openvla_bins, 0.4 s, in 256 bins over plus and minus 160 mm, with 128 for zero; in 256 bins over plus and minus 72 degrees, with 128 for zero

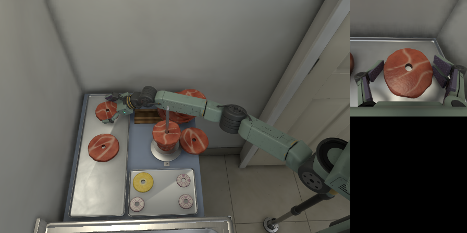R -320 -29 1274, -84 22 50, 5 -88 48, 110. Base. Camera 1089, 4 -54 -84

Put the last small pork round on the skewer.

140 109 93 131 126 130 225 128 128 128
